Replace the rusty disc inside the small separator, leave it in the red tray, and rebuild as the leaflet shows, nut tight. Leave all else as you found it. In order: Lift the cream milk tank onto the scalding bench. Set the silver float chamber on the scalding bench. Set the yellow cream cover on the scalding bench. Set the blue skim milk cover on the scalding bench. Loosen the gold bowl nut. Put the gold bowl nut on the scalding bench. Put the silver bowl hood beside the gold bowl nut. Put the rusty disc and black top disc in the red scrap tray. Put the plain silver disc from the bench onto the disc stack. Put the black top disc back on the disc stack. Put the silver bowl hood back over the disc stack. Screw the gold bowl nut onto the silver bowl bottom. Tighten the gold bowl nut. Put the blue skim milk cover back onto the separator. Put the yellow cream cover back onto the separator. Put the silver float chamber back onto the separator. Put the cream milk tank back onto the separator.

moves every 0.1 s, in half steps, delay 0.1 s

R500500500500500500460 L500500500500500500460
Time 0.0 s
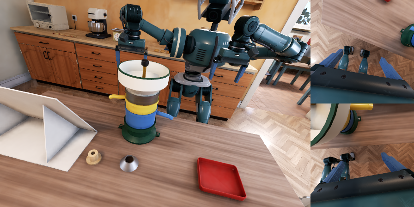C534 R482562409501600500400501501110e464513482 L588558394500600500400500501110e659521411

R500488500500500500460 L511496502500496500460e512492504
R500468500500500500460 L529490508500492500460e529476510
R500440500500500500460 L553482515500484500460e552472516
R500416500500500500460 L575474522500478500460e574464527
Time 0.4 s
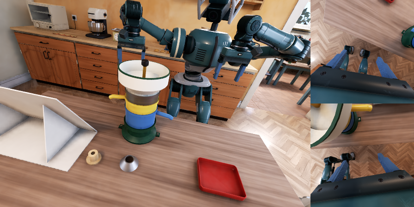C534 R482555409501600500400501501081e466509482 L594556396500600499400500495081e665517412

R500414500500500500460 L587470526500474500460e586462537
R502432501500500500460 L592468529500472500460e587474540
R500462500500500500465 L590468528503472499468e582488539
R498486499 L591468526503472499500e580494543
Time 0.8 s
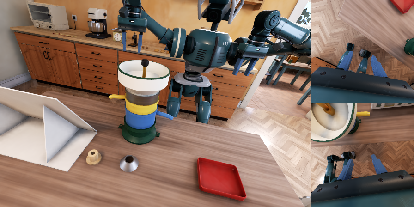C534 R482541409501600499400501501045e469502482 L613549402500600500403500475045e683511421

L594468526500472500500e580484557
L594468529501472498500e577480565
L592466529501472498500e569488562
L588468527501474498500e563498560
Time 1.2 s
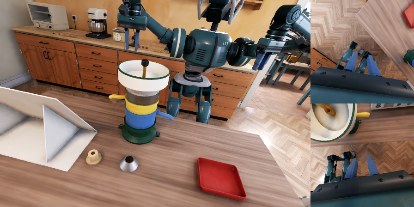C534 R482540409501600499400501501028e470502482 L633542408500600500411500455031e700509433

L577474522501478498500e551494560
L559480516500482500500e536494549
L532488510500490500500e520498528
R500500500 L512496504501496498500
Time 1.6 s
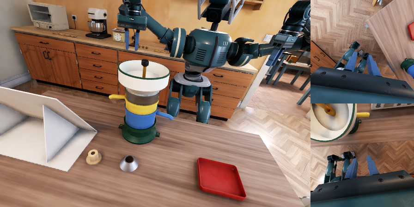C534 R482540409501600499400501501028e470502482 L646538412499600499417499444031e709508444

L503498499
hold
L500500500
B501499500
B503495498
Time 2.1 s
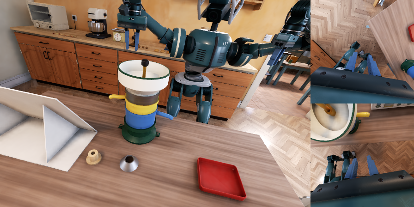C534 R482540409501600499400501501028e469502482 L646538412500600500417500444031e708508443

B507490496
B511485495
B514481494
B517476492
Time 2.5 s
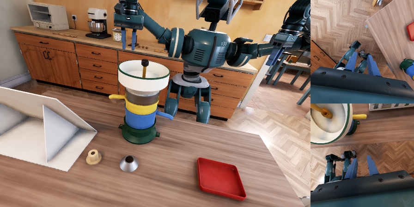C534 R476540407501600499400501502028e463502479 L640538408500600500417500445031e702508438

B520473490
B522470489
B524467488
B525464487
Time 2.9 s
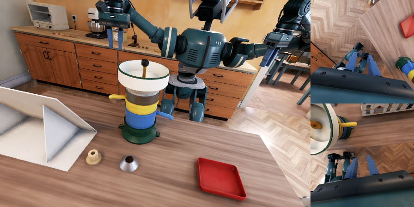C534 R462540402501600499400501505028e450502475 L626538398500600500415500447031e687508425

B526463487
B527462487
B527462487
B526463487
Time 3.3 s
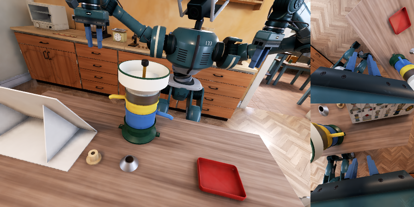C534 R441540396501600499400501509028e433502469 L605538385500600500413500450031e667508410

B526463487
B525465487
B523467488
B521471490
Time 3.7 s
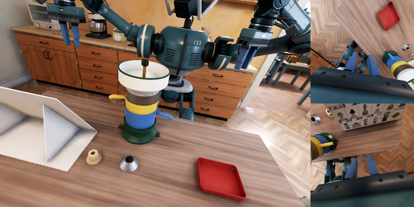C534 R422540391501600499401501513028e416502465 L585538374501600500411500454031e649508397

B519474491
B516478492
B512483494
B509488496
